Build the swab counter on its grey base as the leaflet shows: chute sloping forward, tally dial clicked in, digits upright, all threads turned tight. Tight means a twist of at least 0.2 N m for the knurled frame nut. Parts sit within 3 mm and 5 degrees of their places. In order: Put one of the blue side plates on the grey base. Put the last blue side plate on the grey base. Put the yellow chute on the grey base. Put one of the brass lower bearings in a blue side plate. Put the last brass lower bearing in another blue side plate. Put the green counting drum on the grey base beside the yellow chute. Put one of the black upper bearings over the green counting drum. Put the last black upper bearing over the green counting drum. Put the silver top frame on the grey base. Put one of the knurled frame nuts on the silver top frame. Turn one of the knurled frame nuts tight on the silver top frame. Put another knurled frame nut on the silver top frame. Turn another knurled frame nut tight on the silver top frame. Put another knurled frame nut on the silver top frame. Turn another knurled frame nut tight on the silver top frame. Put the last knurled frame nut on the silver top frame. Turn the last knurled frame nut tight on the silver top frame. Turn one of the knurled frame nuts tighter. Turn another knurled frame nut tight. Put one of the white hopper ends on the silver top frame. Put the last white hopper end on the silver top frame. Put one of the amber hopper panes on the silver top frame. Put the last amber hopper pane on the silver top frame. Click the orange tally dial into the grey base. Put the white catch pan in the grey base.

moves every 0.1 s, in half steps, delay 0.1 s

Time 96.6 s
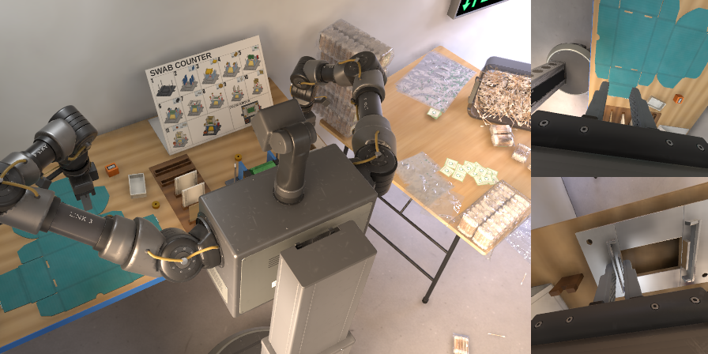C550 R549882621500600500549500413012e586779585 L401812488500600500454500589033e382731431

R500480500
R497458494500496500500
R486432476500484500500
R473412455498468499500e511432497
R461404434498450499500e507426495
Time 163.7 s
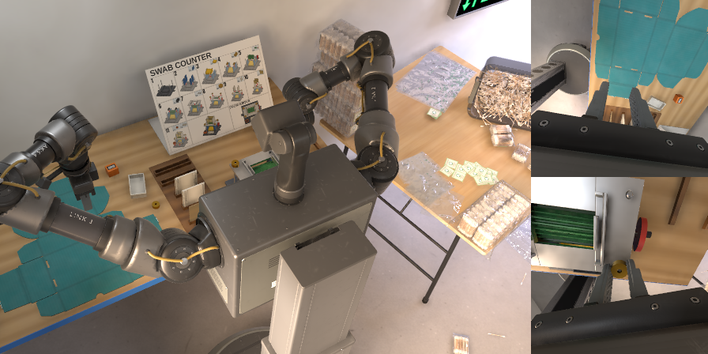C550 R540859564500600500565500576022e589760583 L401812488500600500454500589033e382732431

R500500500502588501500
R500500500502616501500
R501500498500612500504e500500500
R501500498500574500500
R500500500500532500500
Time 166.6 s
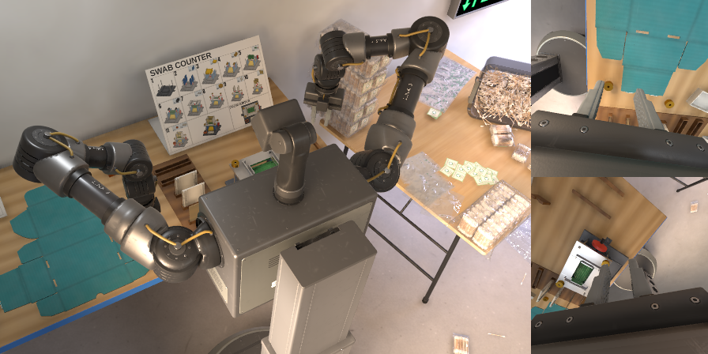C550 R560817576500600500597500475028e619734566 L438863498500600500460500592047e391759482

R519466511e514476480 L566586501500502500500
R509484505 L548566497500502500500
R502496501 L526540499
L513518498
hold
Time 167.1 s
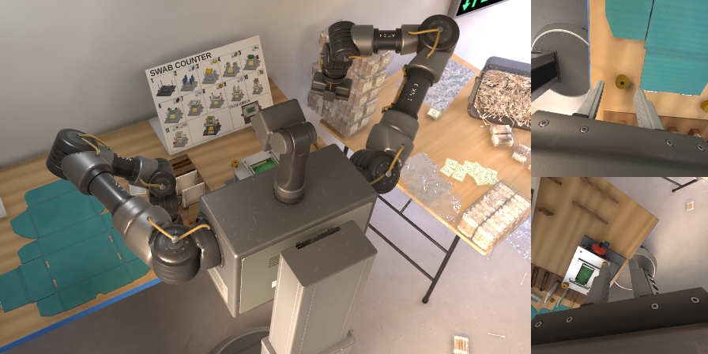C550 R562812578500600500596500473028e621731563 L449877498500600500461500592047e399773494

hold
L500500500
L499502502500502500500
L496508502500508500500
L496516502500518500500
L495526504500524500500e492534491
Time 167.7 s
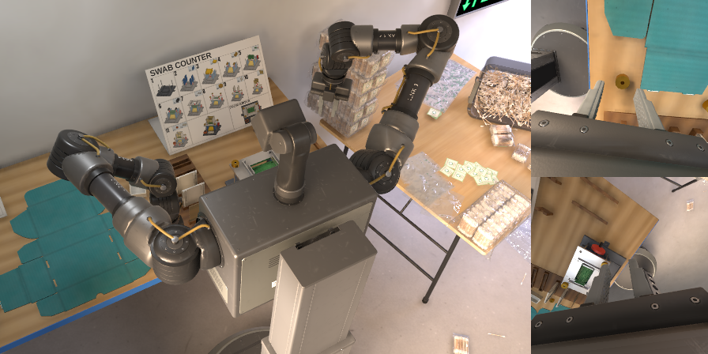C550 R562812578500600500596500473028e621731563 L449878498500600500464500593047e398775494

L495530504500526500500e489544487
L496532502500516500500e492548486
L497530501e499536493
L500520500
L500508500
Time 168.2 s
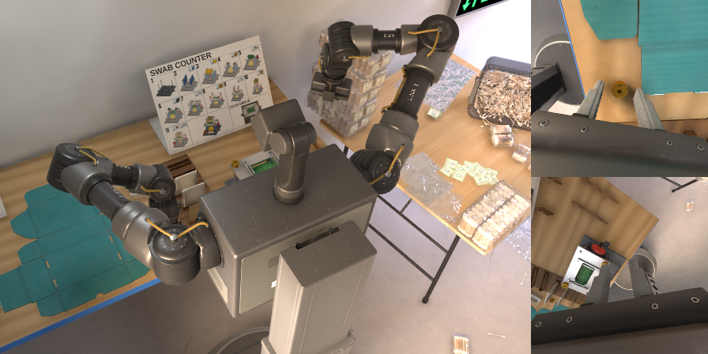C550 R562812578500600500596500473028e621731563 L448886499500600500477500597047e397784491

hold
hold
L500500500500500500460
L500500500500500500460
L500500500500500500460
L500500500500500500460
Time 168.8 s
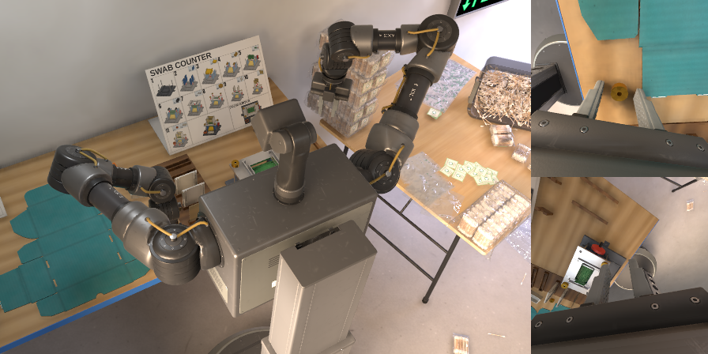C550 R562812578500600500596500473028e621731564 L448886499500600500477500597034e397784491

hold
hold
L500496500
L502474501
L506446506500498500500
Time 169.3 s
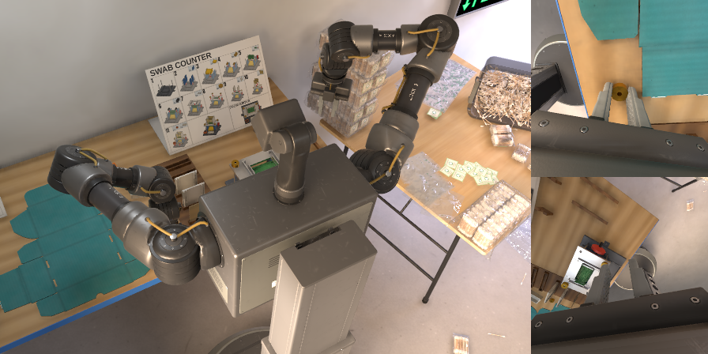C550 R562812578500600500596500473028e621731564 L448886499500600500477500597022e397783491

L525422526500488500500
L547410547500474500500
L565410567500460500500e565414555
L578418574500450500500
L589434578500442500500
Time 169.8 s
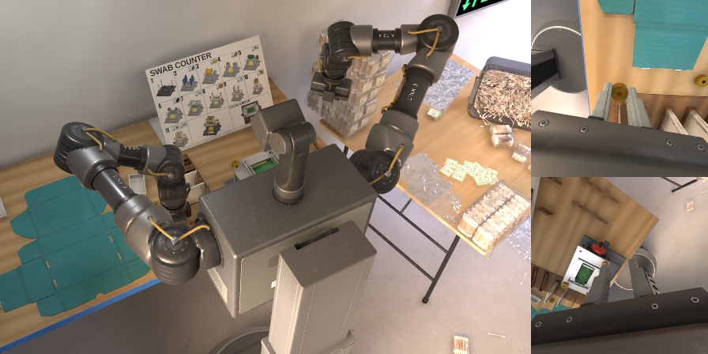C550 R562812578500600500596500473028e621731563 L458866509500600501458499591024e408764501

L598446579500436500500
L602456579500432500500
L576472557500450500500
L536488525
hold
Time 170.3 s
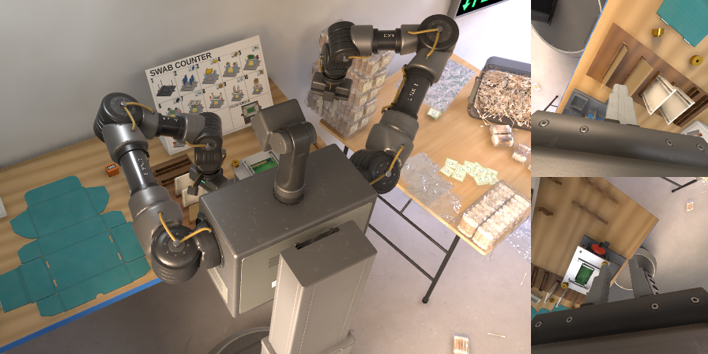C550 R563812578500600500596500473028e621731563 L479855526499600500421499561000e427759512

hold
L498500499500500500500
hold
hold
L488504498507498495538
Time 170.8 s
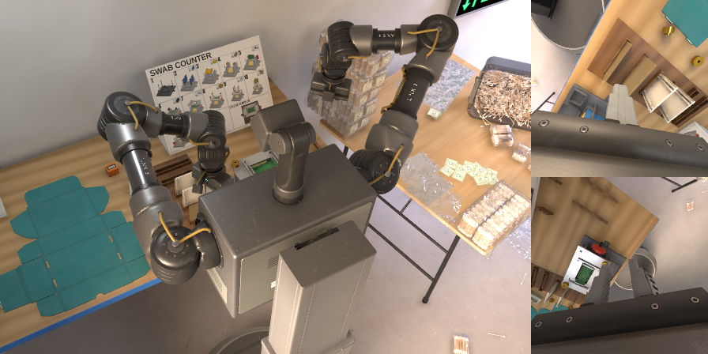C550 R562812578500600500596500473028e621731563 L479855526499600500420499561000e427759512

L471510495517496491500
L454516492526492487500
L447518493532490484500
L444520489537488480500
L445522487538488478500
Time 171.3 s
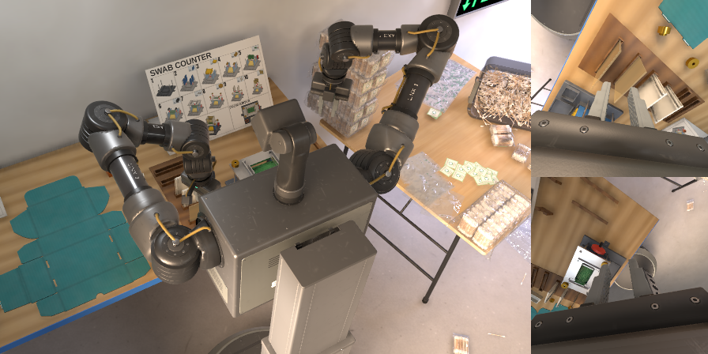C550 R562812578500600500596500473028e621731563 L470858525508598518417496556038e408766501

L444526484538490478500
L444534484537490475500
L445542480537490475500
L443546479534490476500
L443548475533490478500e440618282
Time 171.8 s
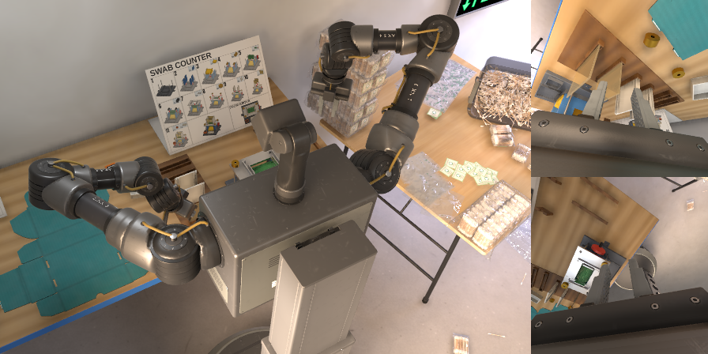C550 R562812578500600500596500473028e621731563 L457866521523584549412498547038e380793464

L443548475530492480500
L452542480523494488500
L467534486513498494500
L485520494506500497500
hold
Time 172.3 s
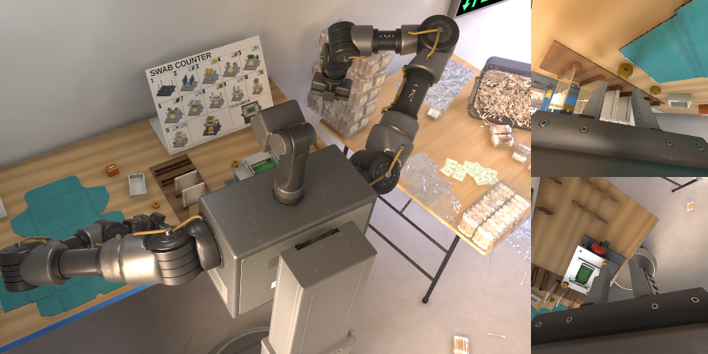C550 R562812577500600500596500473028e621731563 L446876515529571564409500542038e376806433

hold
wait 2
L500500500
L500502500
L501514505
L503528511
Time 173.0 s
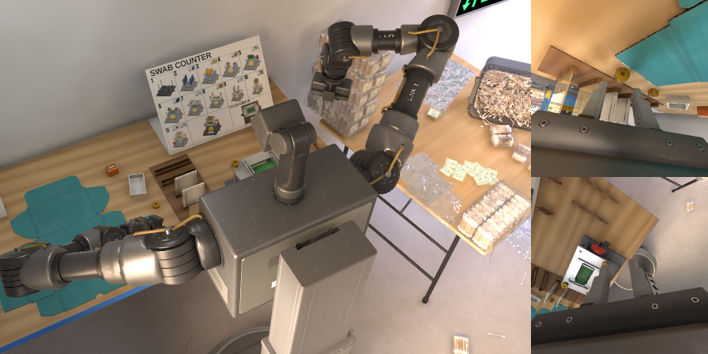C550 R562812578500600500596500473028e621731563 L445877515530571564409500542038e377807433

L505534512
L506532510
L502522508
L501514505
L501506503
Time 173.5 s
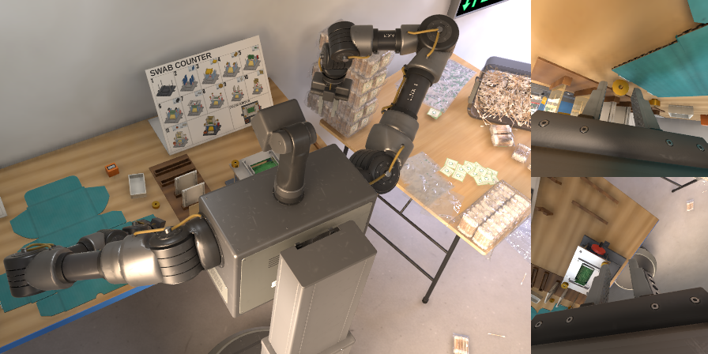C550 R562812578500600500596500473028e621731563 L446884518530571564409500542038e379811435

L502502501
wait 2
L502500501500498500481
L501500503
L501500503
hold
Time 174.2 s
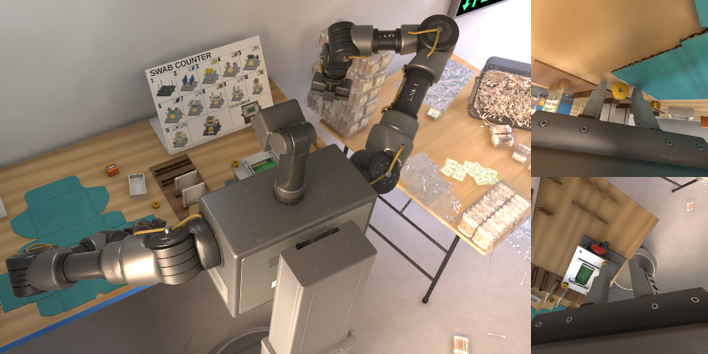C550 R562812578500600500596500473028e621731563 L447885519529571565409500541028e379812436

hold
hold
L500494500
L501486498498500499500
L502482492487498502500
L503482486475494504500
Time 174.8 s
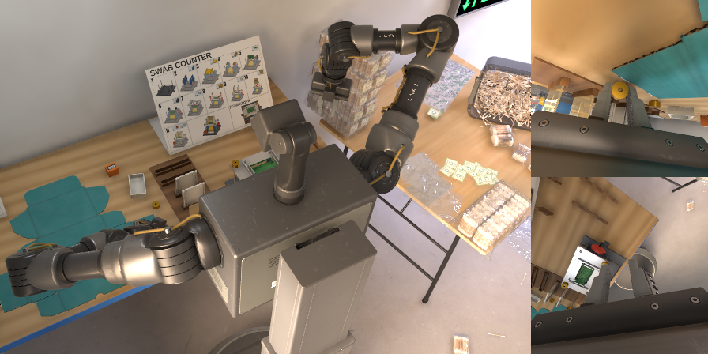C550 R562812578500600500596500473028e621731563 L447883518529571564409501541023e378810437

L505486480464492507500
L505494475457490508500e503438608
L503498470449488508500e517428632
L500500468445486512500
L499500465439486514500
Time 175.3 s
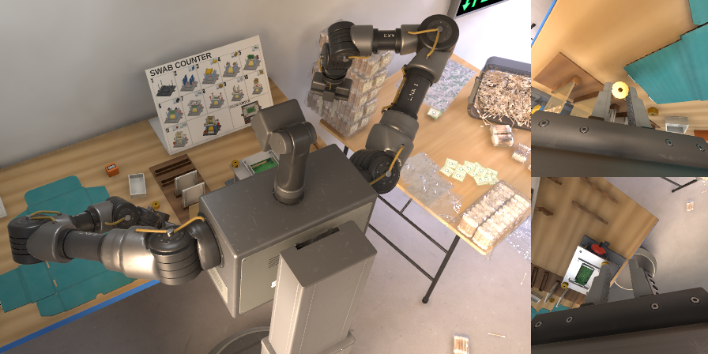C550 R562812578500600500596500473028e621731563 L448881513521589539406509532023e380796462

L500500463437486515500
L501500462435484514500
L502500460435484514500
L503500458433484513500e567476589
L505502459433484513500e573478585
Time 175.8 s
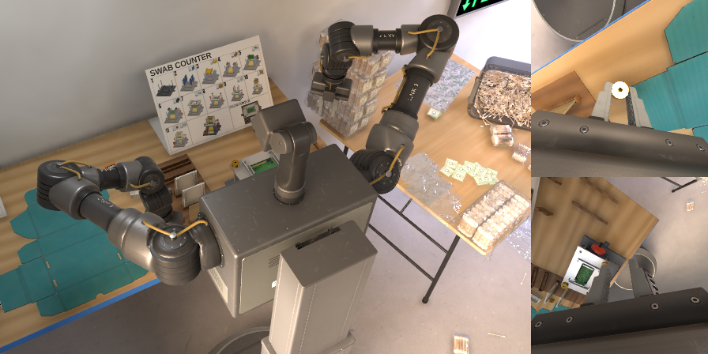C550 R562812578500600500596500473028e621731563 L449881503510599490402511514023e394786488

L504504465438484513500e574488577
L503504470440486512500e576498569
L501504482448488510500e574506560
L500502491454488508500e573508553
L499504497459490507500e573514546
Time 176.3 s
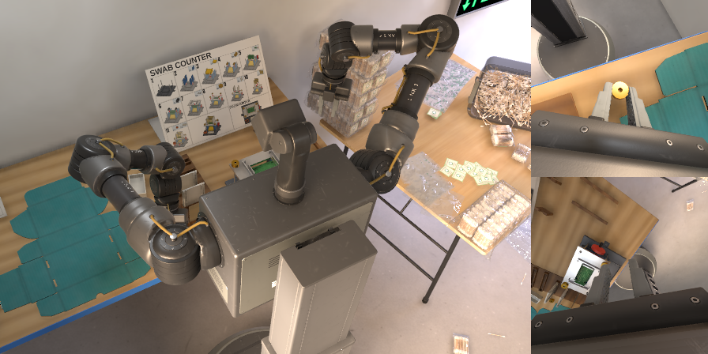C550 R562812578500600500596500473028e621731563 L449882497505583445400505498023e412786504

L501504498467492506500e570514542
L502510501481496505500
L500516500
L498516499
L499514497
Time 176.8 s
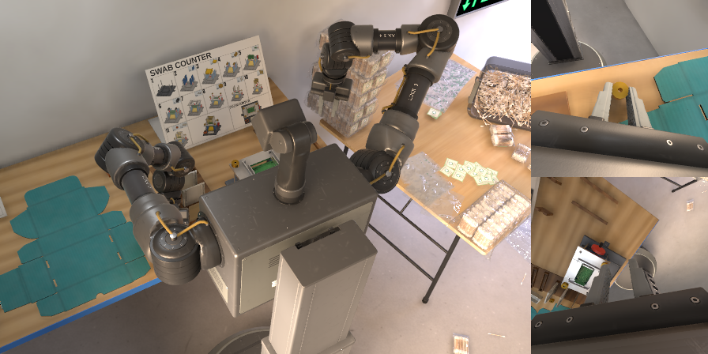C550 R563812578500600500596500473028e621731563 L449884496505571430400500493023e423789510

L500508500
hold
L500504500500500500500
hold
hold
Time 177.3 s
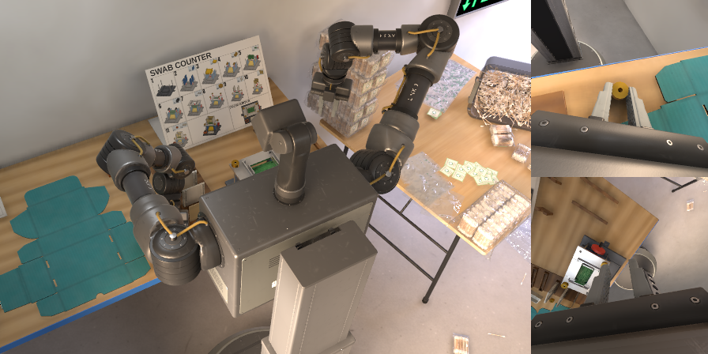C550 R563812578500600500596500473028e621731563 L449885496505571429400500493023e423790510

L500506500501500498521
hold
hold
hold
L492502498502500501500
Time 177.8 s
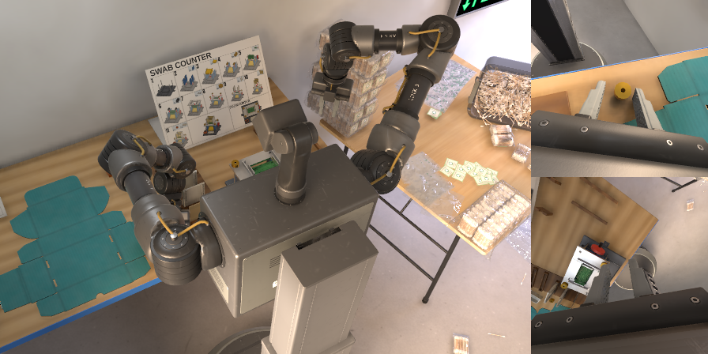C550 R563812578500600500596500473028e621731563 L450885496506570429400501493043e423790510

L492490498508502498500
L494478499516506496500
L498474499526512492500
L503480499531516490500
L502486501534518489500e453458473
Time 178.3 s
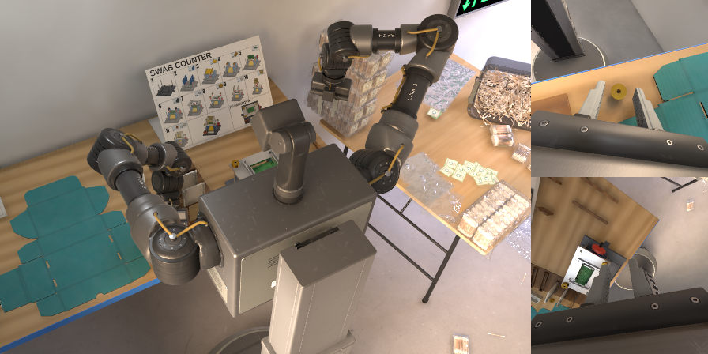C550 R562812578500600500596500473028e621731564 L449882496505578438400505498044e414783506

L499490502538520490500
L499492502541524489500
L500492500543526490500
L500492500543528492500
L499490502544526495500
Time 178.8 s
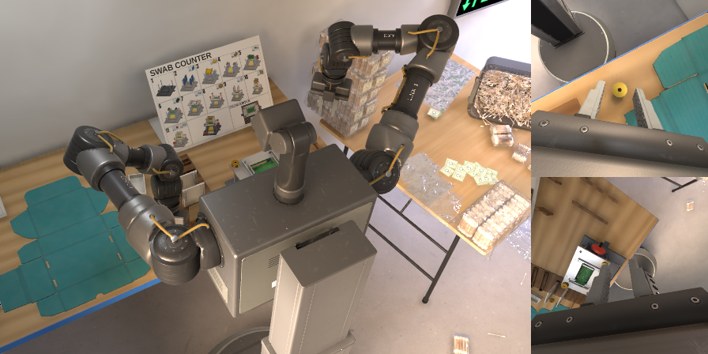C550 R562812578500600500596500473028e621731563 L449880496503594467403510521044e403776498

L501490503540526498500
L500492500537524500500
L500496500530520501500
L500498500521512500500
L500498500510506499500
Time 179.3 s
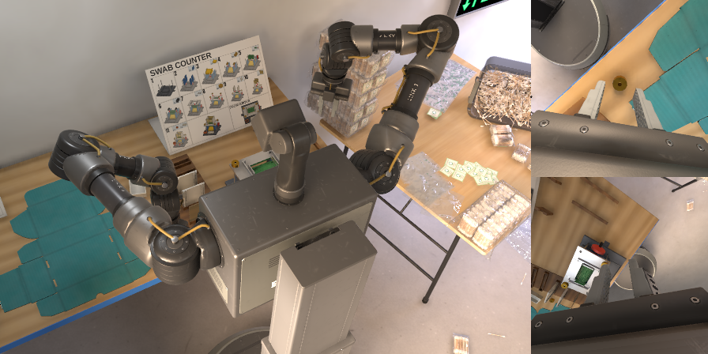C550 R562812578500600500596500473028e621731563 L449878497500600497409501542044e398775494

hold
hold
hold
L498510499500508500503
L498520499500514500500
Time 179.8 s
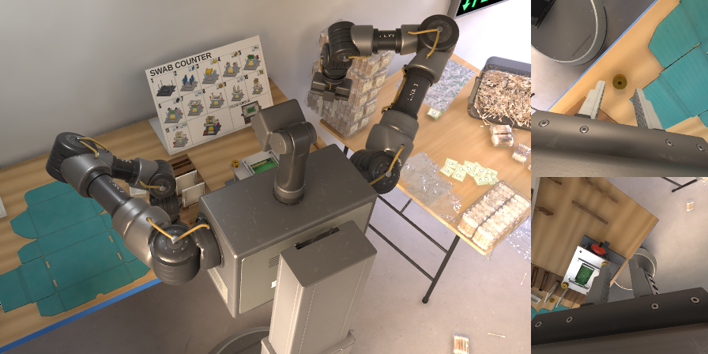C550 R562812578500600500596500473028e621731563 L449878497501600500410500544044e398775493

L499530497500518500500
L500532500500516500500
L500532500e499540493
L500526500500504500500e499540490
L501516498e498528492
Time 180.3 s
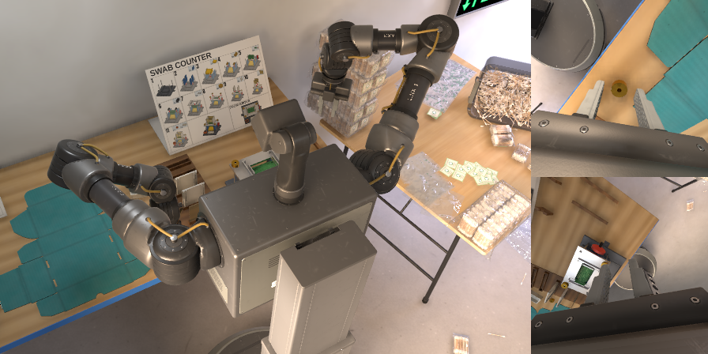C550 R562812578500600500596500473028e621731563 L449885497501600500416501554047e397784492

L500506500
hold
hold
hold
L500500500500500500460
L500500500500500500460
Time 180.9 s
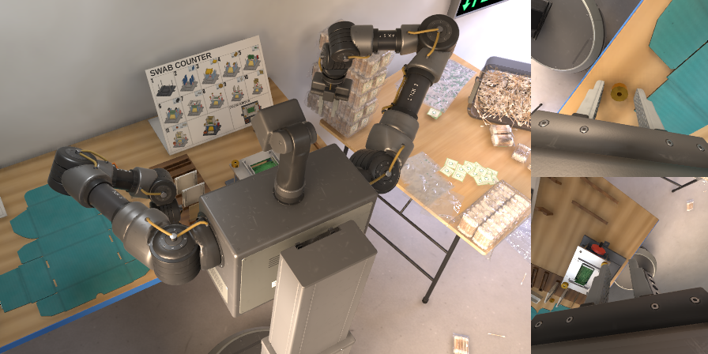C550 R562812578500600500596500473028e621731563 L449886497501600500416501554047e397785491

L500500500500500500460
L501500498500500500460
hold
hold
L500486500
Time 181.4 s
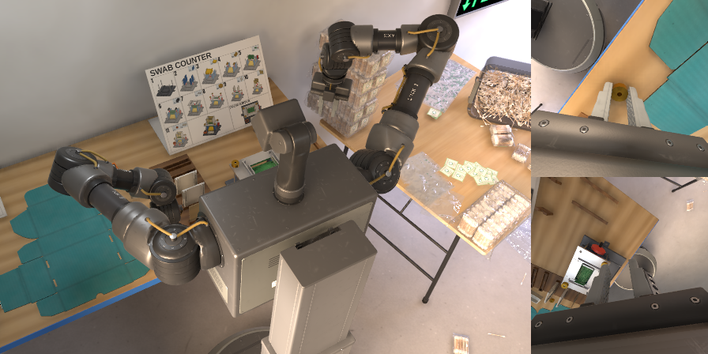C550 R562812578500600500596500473028e621731563 L449886497501600500416501554023e397785491

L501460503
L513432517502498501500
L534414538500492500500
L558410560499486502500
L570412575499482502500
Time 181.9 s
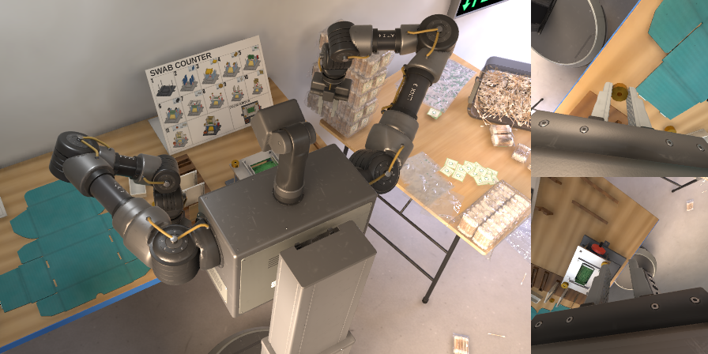C550 R562812578500600500596500473028e621731563 L455870503500600500413500550023e402771497

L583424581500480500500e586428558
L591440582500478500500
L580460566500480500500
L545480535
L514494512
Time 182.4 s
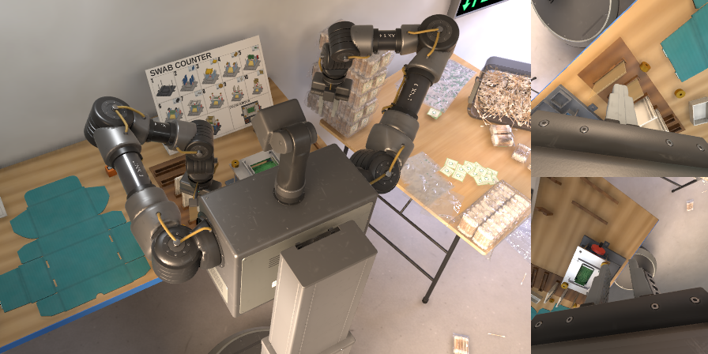C550 R563812578500600500596500473028e621731564 L474857520499600500407499536000e421760509

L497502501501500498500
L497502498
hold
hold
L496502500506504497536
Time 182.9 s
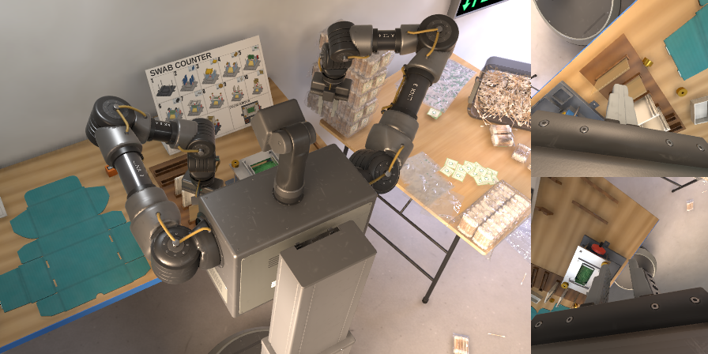C550 R562812578500600500596500473028e621731563 L473857520500600500407500536000e421760509

L487504499513508489500
L476506498522510482500
L468508496528514479500
L468508496532516479500
L468508496533516478500
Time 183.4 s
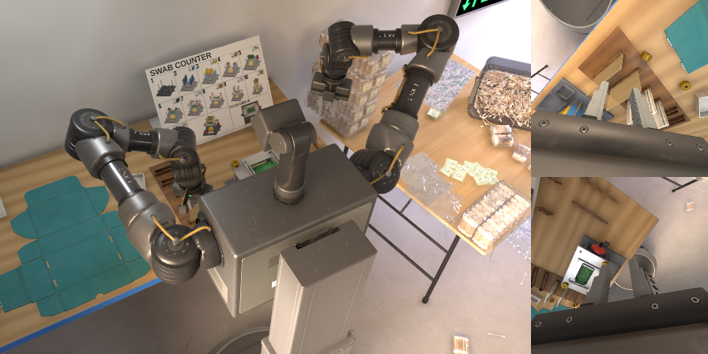C550 R562812578500600500596500473028e621731563 L468859519514597518411505545036e403766498

L470510497535516479500
L470514497535516479500
L471524495537516480500
L469536494536514481500
L468554491532512484500
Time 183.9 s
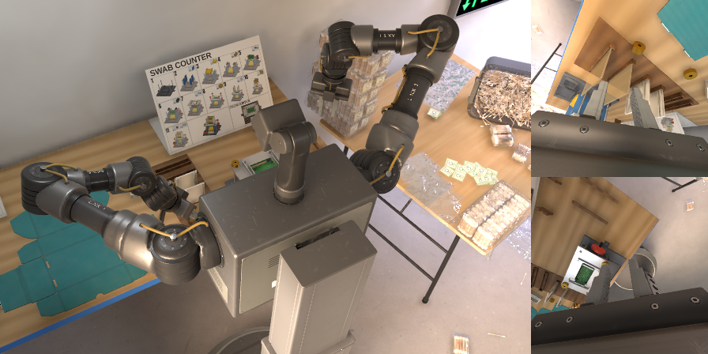C550 R562812578500600500596500473028e621731563 L461864518534584542419504558036e381787467

L470564492528510488500e472590371
L476560493520506493500
L484546496
L494526499
L498510499501500498500
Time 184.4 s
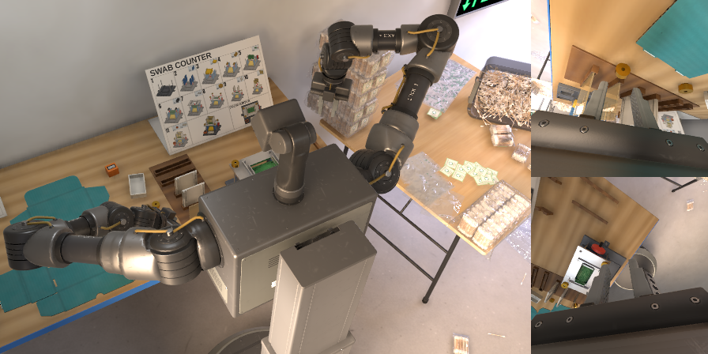C550 R562812578500600500596500473028e621731564 L455876517540576551422500562036e377802447

hold
hold
hold
L503516502500502500500
L506532506
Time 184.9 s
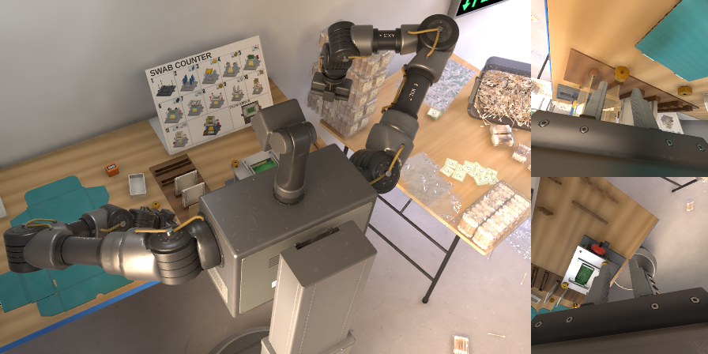C550 R562812578500600500596500473028e621731564 L455877517541575551422500562036e377803447

L507538508500502500500
L505532507
L504524505
L504516505
hold
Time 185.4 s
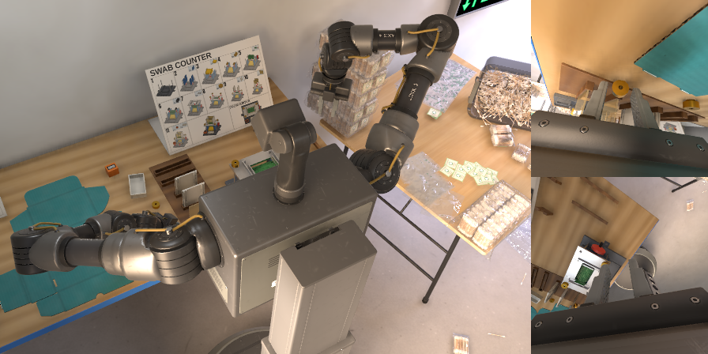C550 R562812578500600500596500473028e621731564 L456884519542575551422500563036e380808448

hold
hold
L501500498500500500483
hold
hold
hold
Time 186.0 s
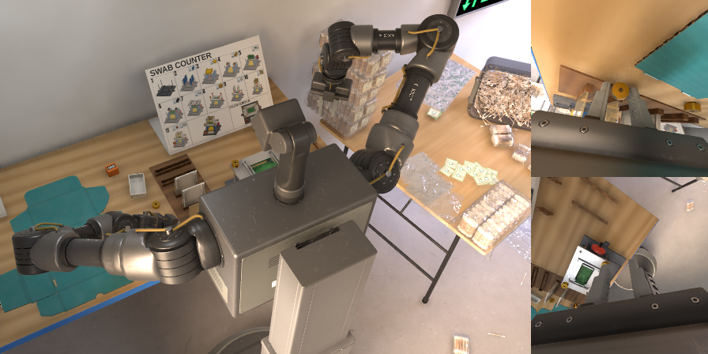C550 R562812578500600500596500473028e621731564 L457885519542575551422500563023e380808448

L498500499
hold
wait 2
L500498500
L500492500
L500486500
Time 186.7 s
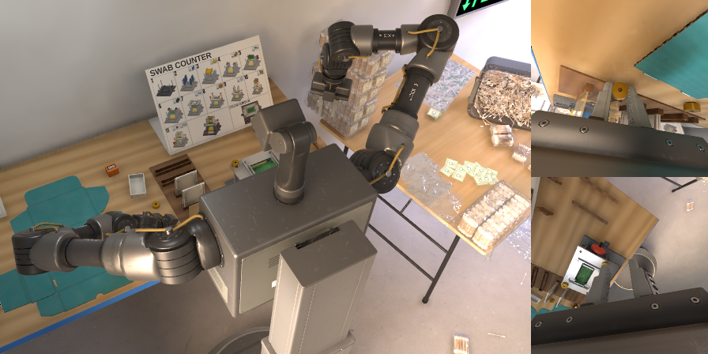C550 R562812578500600500596500473028e621731564 L457884518542575551422500563023e380808448

L498482492491496504500
L495482485480492507500
L493486480469488510500
L491494476464488511500e510444579
L489498471458486513500
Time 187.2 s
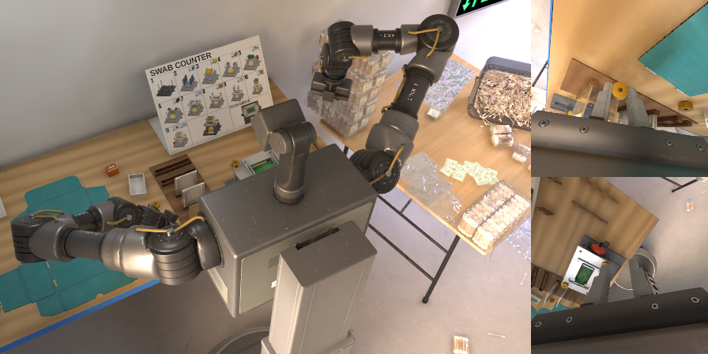C550 R562812578500600500596500473028e621731564 L455881515534585540418506557023e380800458

L487498467453484514500
L485498466449480517500
L484498463445480519500
L483500461444478521500
L483500461442478520500
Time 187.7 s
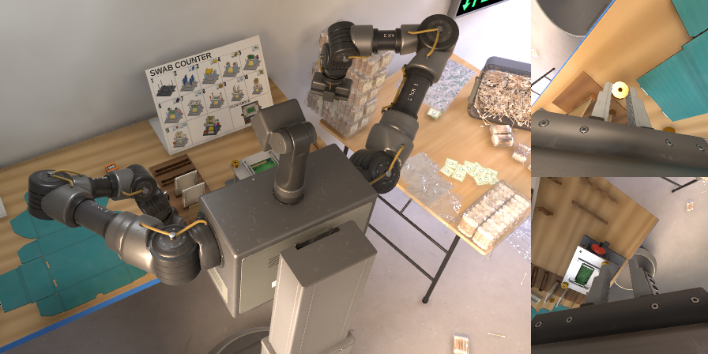C550 R562812578500600500596500473028e621731564 L452881506518598505409515538023e388787480

L482502460441478519500
L483502461441478519500
L484502459443480518500e557496562
L488502461446480518500e561486562
L490504469449480517500e563496559
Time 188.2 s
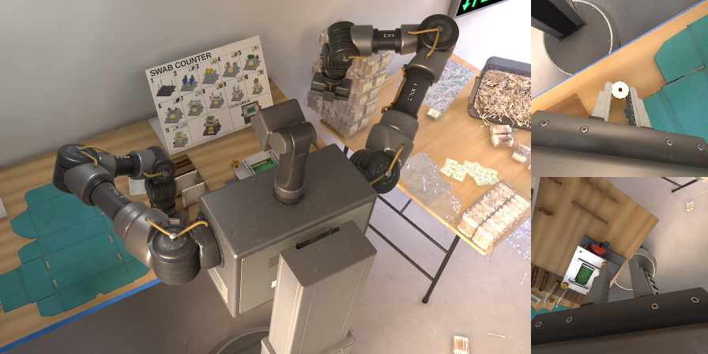C550 R562812578500600500596500473028e621731564 L448881496507591460402513514023e401784496

L491504479452482516500e566504554
L495504488455484514500e570510551
L499502495460486514500e571516545
L501502498465488512500e570518540
L501504498472488509500e563516536
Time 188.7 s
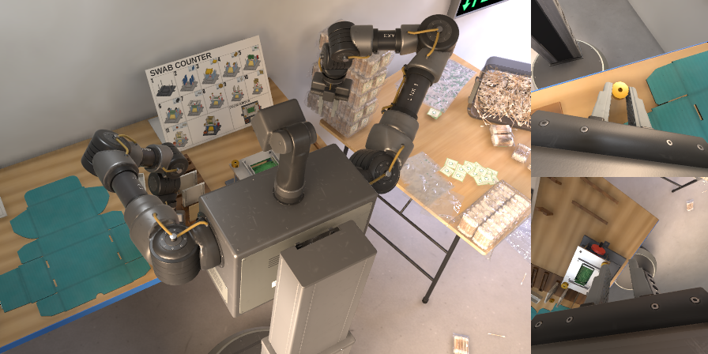C550 R562812578500600500596500473028e621731563 L447882493504571430400503497023e418787508

L500510500483494506500
L500516500
L500516500
L498510499
L500506500
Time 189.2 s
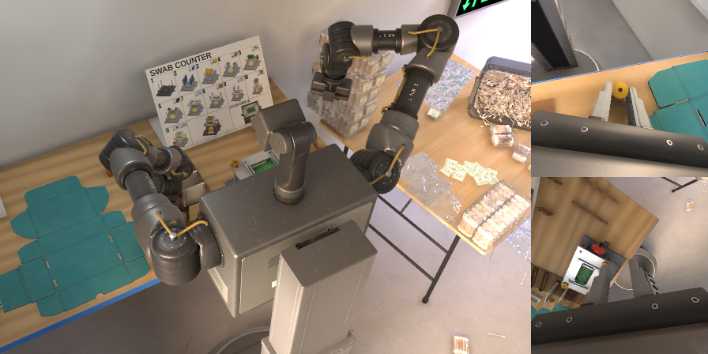C550 R562812578500600500596500473028e621731563 L447885493505566425400500494023e425790511

L500504500
hold
hold
L500502500500500500521
hold
hold
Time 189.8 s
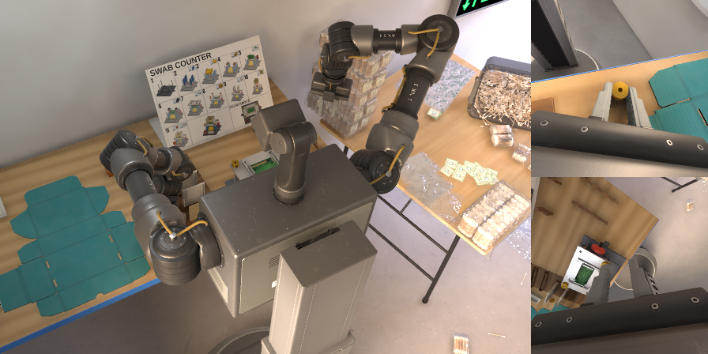C550 R562812578500600500596500473028e621731563 L447885494504566425400500494035e425790511

hold
L504494498505502499500
L503480499512504495500
L499474497518508492500
L498478499523512488500
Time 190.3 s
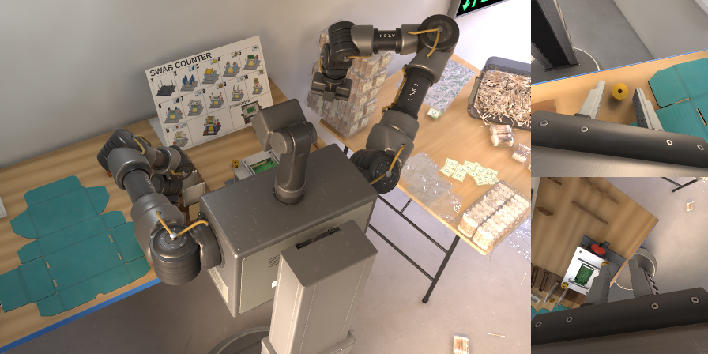C550 R563812578500600500596500473028e621731563 L447883494504569428400502496044e420786509

L498486499529516486500
L502490501533518487500
L502492501536522486500
L500494500537524487500e445486459
L499494502539526488500
